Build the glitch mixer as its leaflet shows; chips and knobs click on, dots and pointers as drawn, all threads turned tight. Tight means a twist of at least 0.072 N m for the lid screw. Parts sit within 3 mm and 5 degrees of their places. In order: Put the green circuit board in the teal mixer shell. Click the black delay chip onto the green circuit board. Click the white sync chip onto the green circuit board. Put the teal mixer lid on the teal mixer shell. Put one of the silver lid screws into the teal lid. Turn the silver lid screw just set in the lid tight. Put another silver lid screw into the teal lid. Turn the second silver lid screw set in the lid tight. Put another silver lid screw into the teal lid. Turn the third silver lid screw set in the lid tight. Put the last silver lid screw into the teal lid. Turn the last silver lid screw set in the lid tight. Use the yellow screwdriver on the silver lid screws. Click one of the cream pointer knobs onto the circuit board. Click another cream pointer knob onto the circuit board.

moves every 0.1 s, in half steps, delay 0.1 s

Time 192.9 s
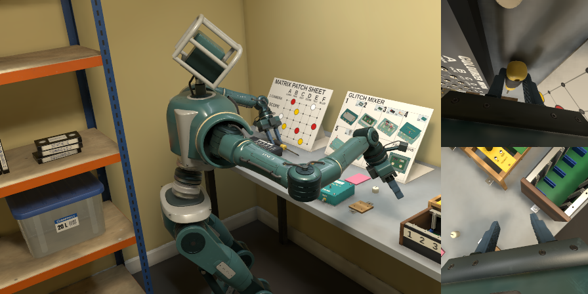C522 R623681564547588496493499400059e542642518 L548704753527583451587500549033e464636763

L502414496501502498500
L504408484507516488500
L505414469510532476500
L507424447514538469500
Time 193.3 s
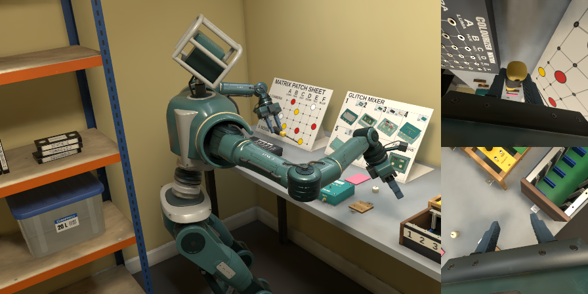C522 R623681564547588496493499400059e542642518 L548686751529583452591492541033e460632763

L511428431516538465500
L512432425519536465500
L512434422519534465500
L512434422520534466500
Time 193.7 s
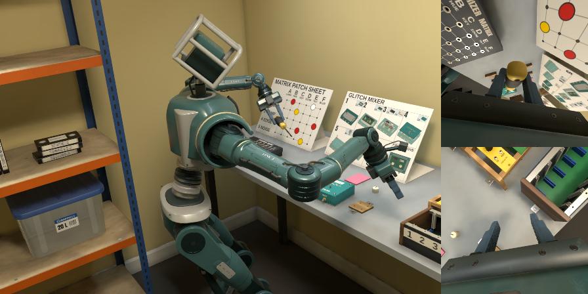C522 R623681564547588496493499400059e542642518 L550671736537581455593464511033e455630763

L512434422520534466500
L513434421523534465500
L513438421524532467500
L511450415524532467500
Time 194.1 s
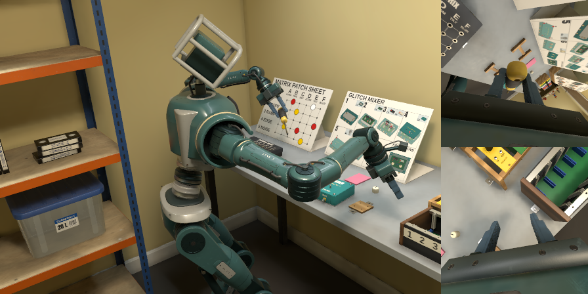C522 R623681564547588496493499400059e542642518 L552656719547578459579442479033e456629763

L511464411527532467500e532488499
L511480406528532468500e543484500
L511490402529530470500
L511496397529530470500
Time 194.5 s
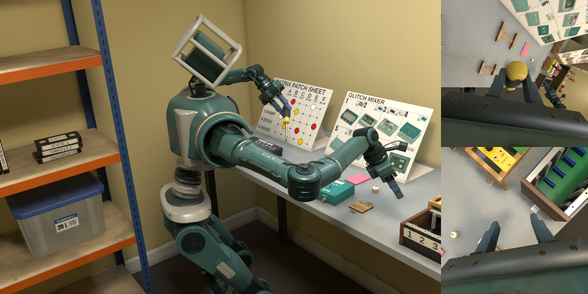C522 R623681564547588496493499400059e542642518 L555650699556574463554433449032e464627763

L511496397532530469500
L510496399534530470500
L510496399533530472500e609478465
L510496399535528473500e616470453
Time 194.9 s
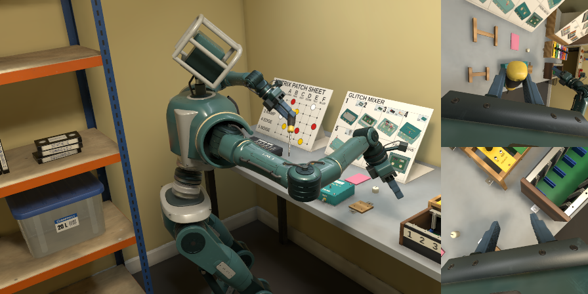C522 R623681564547588496493499400059e542642518 L557649676565569468525441423032e484624760

L509496401536526471500e617470437
L509496401536528474500e612464421
L509496401537528477500e604462410
L509496403538528479500e592460399
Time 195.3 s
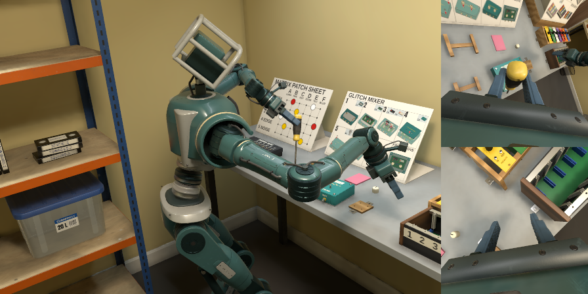C522 R623682564547588496493499400059e542642518 L560648654572563472497463407032e509617746

L507498409539530482500e571458404
L506498429538532484500e544462426
L504500454534530486500e522470450
L501508480520520492500
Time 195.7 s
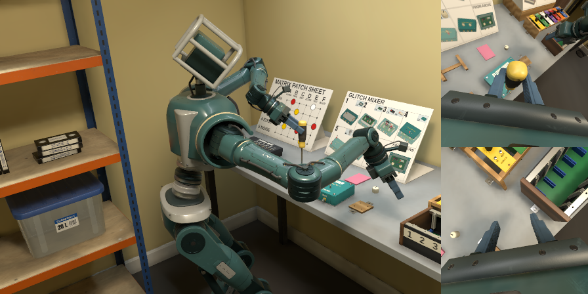C522 R623682564547588496493499400059e542642518 L561648636575561474472494404032e525608726

L498518495
L500522500
L500520500
L498512499
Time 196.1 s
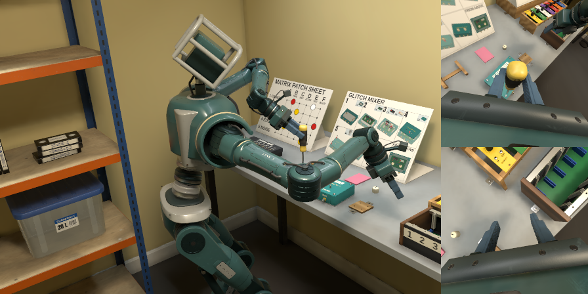C522 R623681564547588496493499400059e542642518 L561652634575561473466500406032e527608723

L497504501502500501500
hold
hold
L500504500500502500500
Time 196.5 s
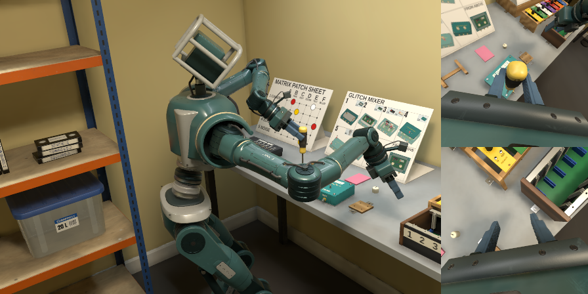C522 R623681564547588496493499400059e542642518 L561653634574562474466500406032e527608723

L497506501500506500500
L495510502500510500500
L493512501500510500500
L496512500500506500500
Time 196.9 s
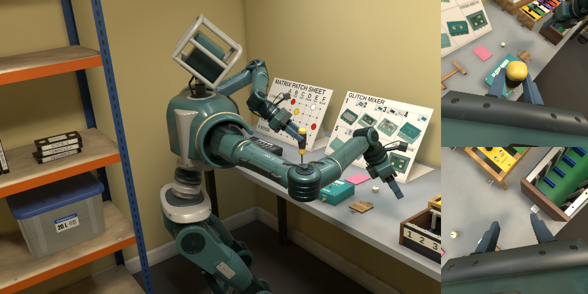C522 R623681564547588496493499400059e542642518 L560655635573562470461501408032e527610725

L500510500500504500500
L501512498
L501512498
L500508500
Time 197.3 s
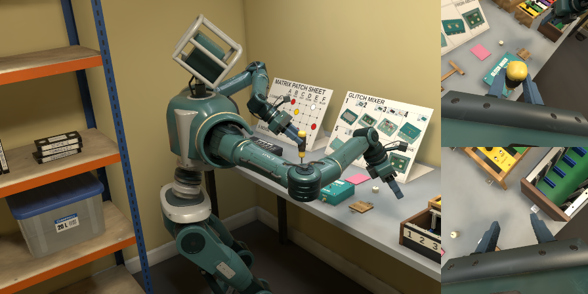C522 R623681564547588496493499400059e542642518 L560657634572562468459501409032e527612726

L499506502
hold
hold
L500508500500502500500
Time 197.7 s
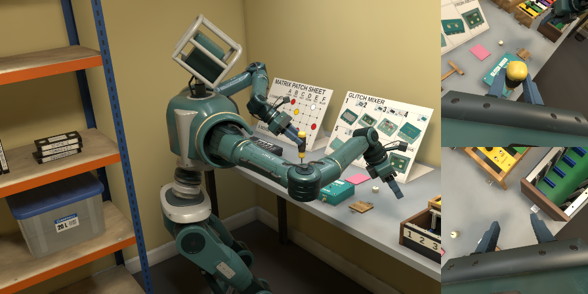C522 R623681564547588496493499400059e542642518 L560658634572561468459500409032e527613726

L500508500500506500500e495498504
L501508498501514503500
L501510498501522503500
L500510500499526502500
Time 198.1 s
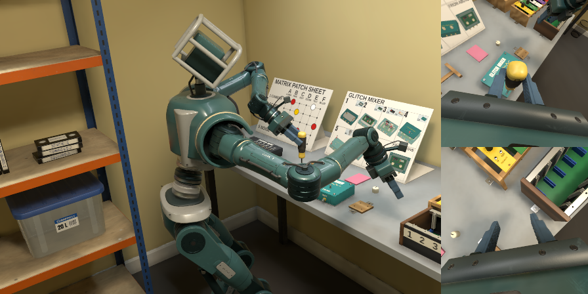C522 R623681564547588496493499400059e542642518 L560658634569561462452501412032e525612728

L498508499500530500500
L498510499502532501500
L500510500502532501500
L500508500502532501500e476492524
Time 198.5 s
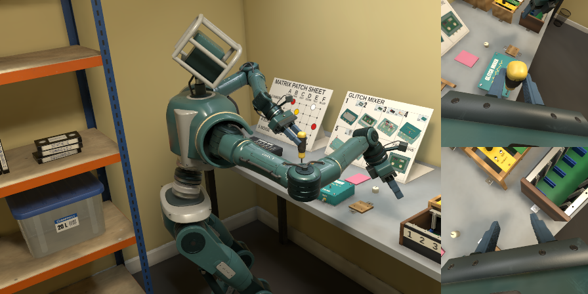C522 R623681564547588496493499400059e542642518 L560658634560561447434500425032e520614736

L500508500502530501500e480484517
L500508500502524501500e486486509
L500508500502516501500e493492505
Le498494499
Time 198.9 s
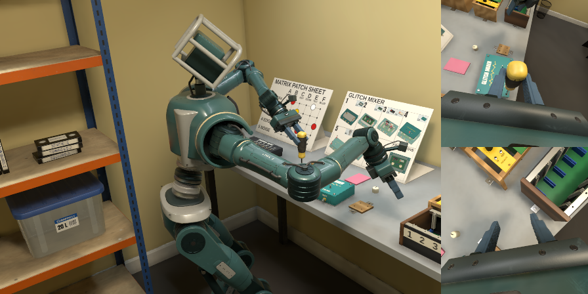C522 R623681564547588496493499400059e542642518 L560658634548561437421500439032e515612740

L500508500503504499500
hold
hold
L500508500504498500500
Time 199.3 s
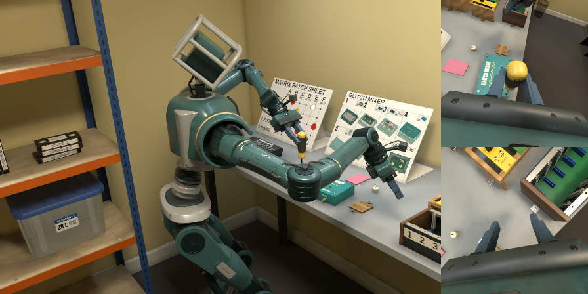C522 R623681564547588496493499400059e542642518 L560658634547561436420500440032e515611740

L502504501504492502500
L506492501502488501500
L513476498502486501500
L538464488503484499500
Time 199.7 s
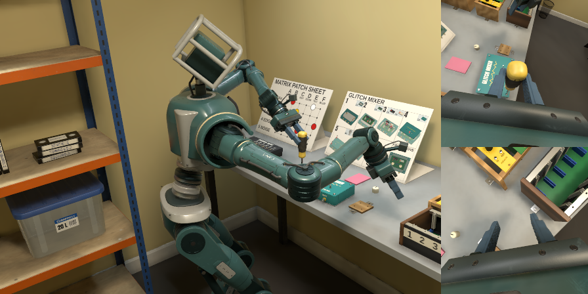C522 R623682564547588496493499400059e542642518 L561657634551562440424500435032e516612739

L565466480501480498500e530474457
L588480474500474500500e542484443
L603492473500468500500e550496431
L606500470501466498500e550502422
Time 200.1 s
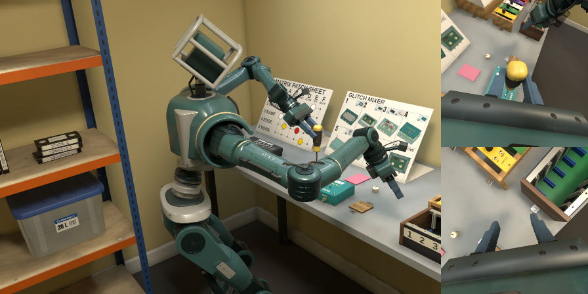C522 R623681564547588496493499400059e542642518 L576651629560562450436500423032e522607730

L606502470499466497500e546506418
L600508474499466497500e540512420
L587516476500470500500e533512425
L560520484500480500500e524518447
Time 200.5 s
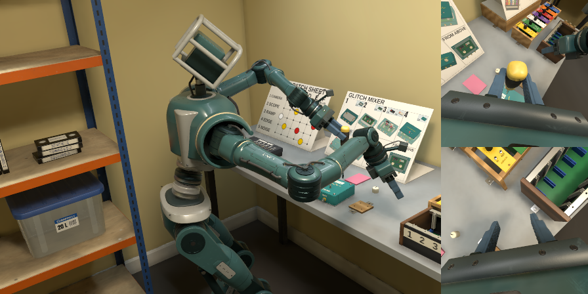C522 R623681564547588496493499400059e542642518 L599652622572562467458501409032e532608712

L533520493501488498500e514518469
L514514499e507512488
Le502502496
hold
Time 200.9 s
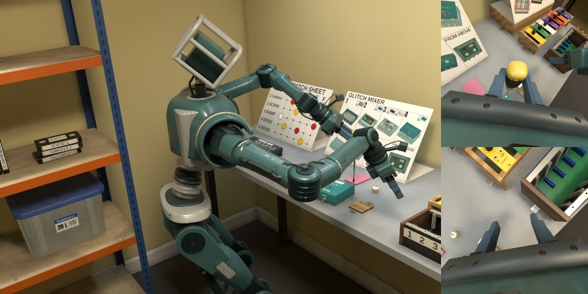C522 R623681564547588496493499400059e542642518 L606655621574561473465501406032e536611704

L498500499
hold
L497500501
L495502502
L493502505497500501500
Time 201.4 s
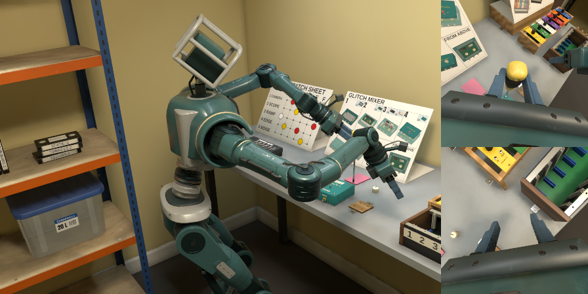C522 R623681564547588496493499400059e542642518 L605655621574561473465501406032e536611704

L490504506
L491506504
L495508502
L497510501
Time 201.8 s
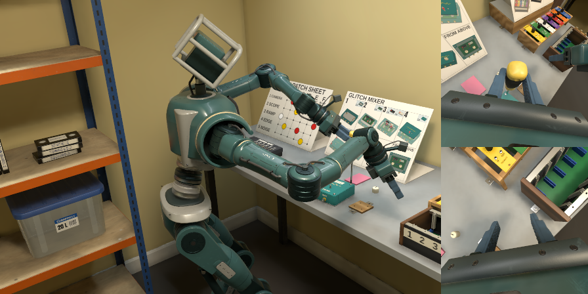C522 R623681564547588496493499400059e542642518 L603656622574561472465500406032e535611706

L499510502
L500512500
L500514500
hold
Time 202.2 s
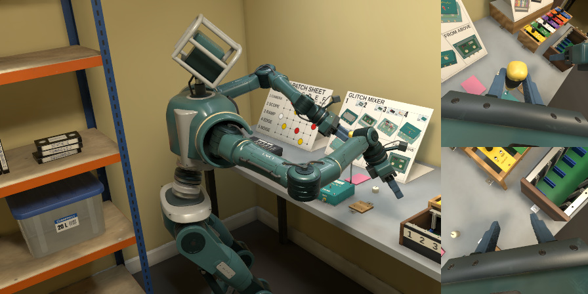C522 R623681564547588496493499400059e542642518 L603657622574561472465500406032e535612706

hold
L503510499
L503506499
L505498498
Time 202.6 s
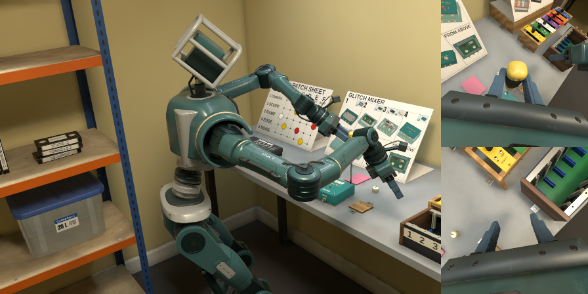C522 R623681564547588496493499400059e542642518 L603657622574561472465500406032e535612706

L508492498
L508490498
L508492498
hold
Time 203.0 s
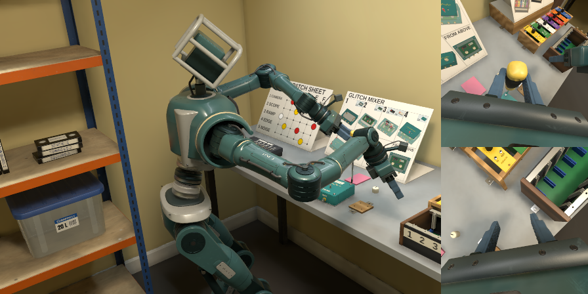C522 R623681564547588496493499400059e542642518 L604655621574561472465500406032e536611705

hold
hold
L497500501501504498500
L494502503501506498500
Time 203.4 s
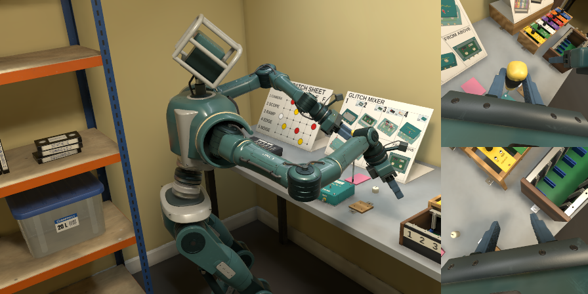C522 R623681564547588496493499400059e542642518 L605655621574561472464500407032e536611705

L491506504498508499500
L492508502498508499500
L495510502501506498500
L497510501
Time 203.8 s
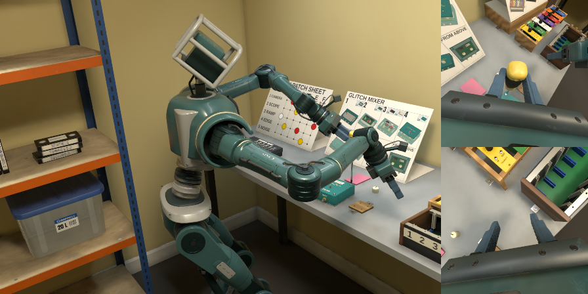C522 R623681564547588496493499400059e542642518 L603656622573560467459500409032e535612708

L500510500
hold
hold
L503510499499504502500
L501510498500508500500
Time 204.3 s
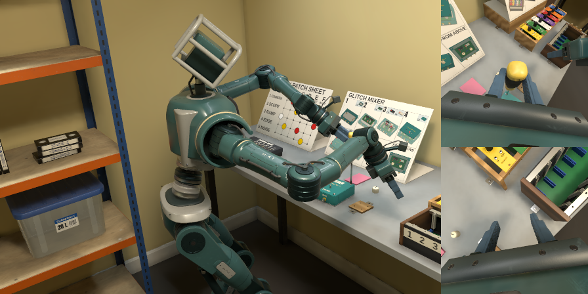C522 R623681564547588496493499400059e542642518 L603657622573560467459501409032e535613709

L500508500500516500500
L500508500500524500500e492498519
L500508500501528503500
L501508498502530501500
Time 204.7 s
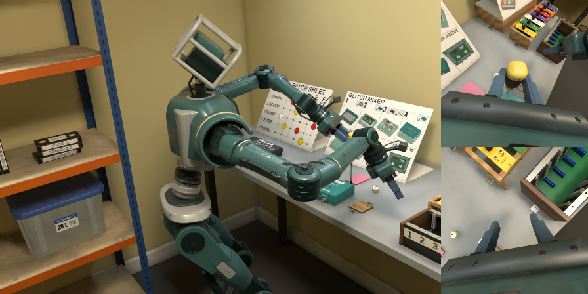C522 R623681564547588496493499400059e542642518 L603657622569560458448500415032e534613712

L501508498502532501500
L500508500502532501500
L500508500500530500500
L500508500501528498500
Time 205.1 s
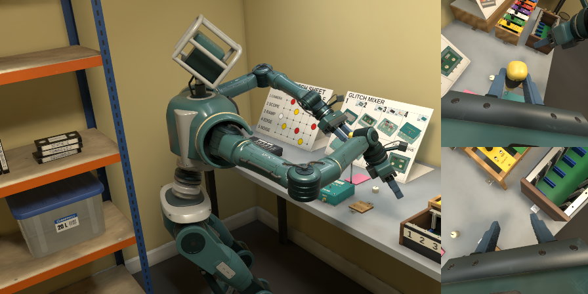C522 R623681564547588496493499400059e542642518 L603657621557560444430500429032e533613715

L500508500501524498500
L500508500501516498500
hold
L501508498503504499500
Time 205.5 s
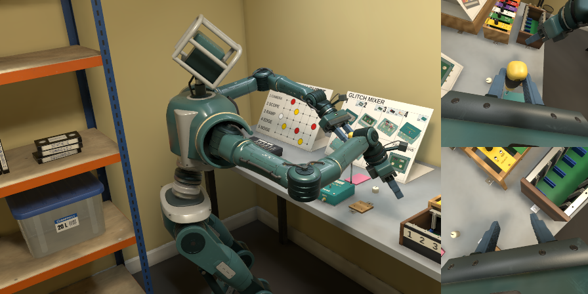C522 R623681564547588496493499400059e542642518 L602657621547560435419499441032e533618717

hold
hold
L502506501501498498500
L502506501501494498500
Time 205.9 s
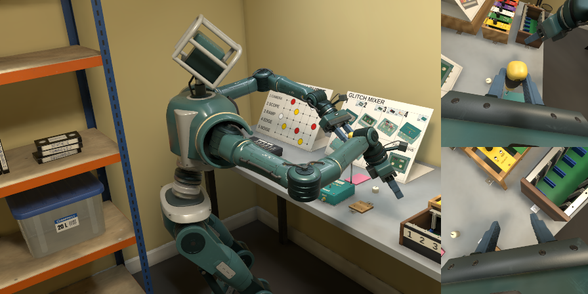C522 R623681564547588496493499400059e542642518 L602657621546560435419500442032e533618717

L502502501502490501500
L504496500502490501500e499470488
L506490497502492501500
L506484492
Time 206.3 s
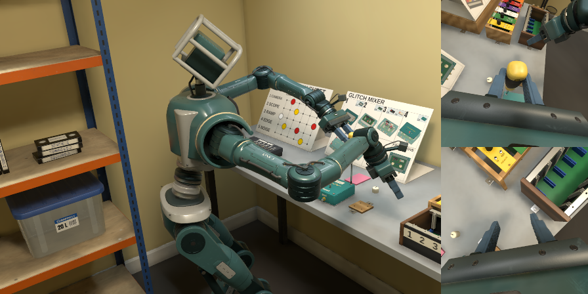C522 R623681564547588496493499400059e542642518 L603657621550560438422500437032e533614716

L506488492501498498500
L505492496
hold
L501498498
